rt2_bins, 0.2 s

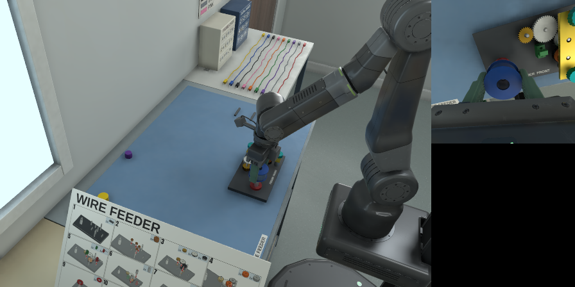R 395 54 931, 0 0 -100, -17 -99 0, 54. Base. Camera 253 843 1688, 26 -72 -64, -92 -39 7

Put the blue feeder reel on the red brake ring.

0 128 128 124 128 128 128 151 128 128 128
